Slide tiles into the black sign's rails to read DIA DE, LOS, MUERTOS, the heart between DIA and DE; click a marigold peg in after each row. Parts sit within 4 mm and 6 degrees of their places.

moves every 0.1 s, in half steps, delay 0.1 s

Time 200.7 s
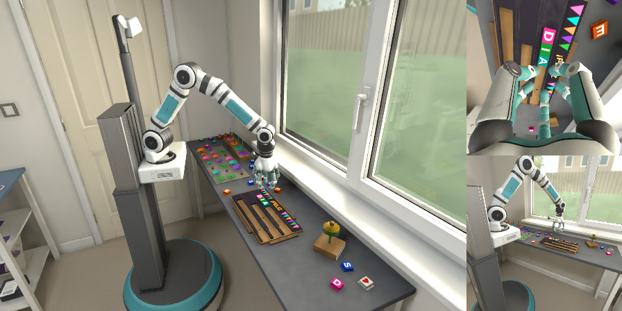C525 R530656508500600500592500462039t500473647i526491647m516522647r484522646l474491647e451533530

B511459500
B513451499
R499498498 B515445499
B516440500
B516438500
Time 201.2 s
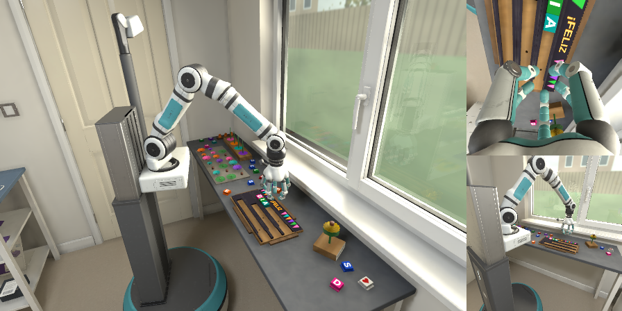C525 R538657484500600500592500462039t500473647i526491647m516522647r484522646l474491647e460533507

B516437499
B516438499
B516442500
B515447500
B512454499
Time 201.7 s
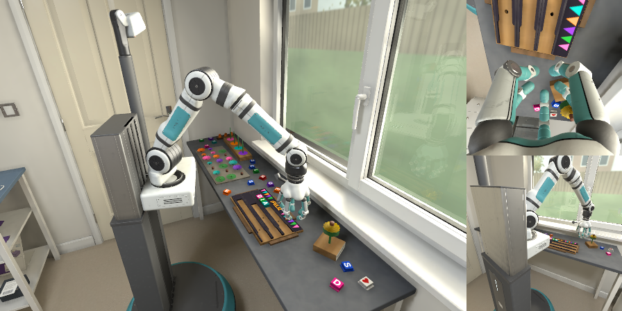C525 R551657450500600500592500462039t500473647i526491647m516522647r484522646l474491647e472533474

B510462499
B508471500
B505481500
hold
hold
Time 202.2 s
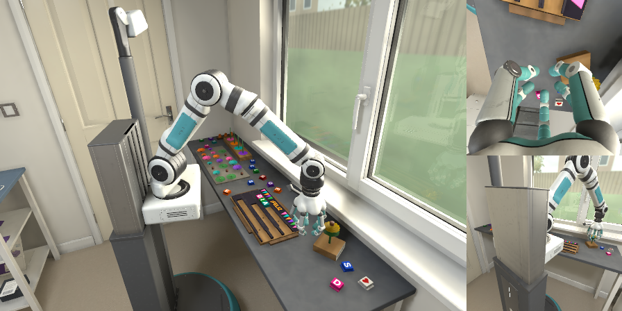C525 R558657431500600501592500461039t500473647i526491647m516522647r484522646l474491647e479533455

hold
hold
hold
hold
hold
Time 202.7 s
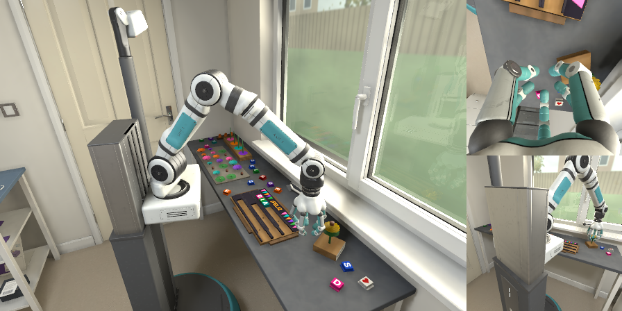C525 R557657432500600500592500461039t500473647i526491647m516522647r484522646l474491647e479533455

hold
R502498490500496500500
R509500474500488500500
R524512444500474500500
R542524416500458500500
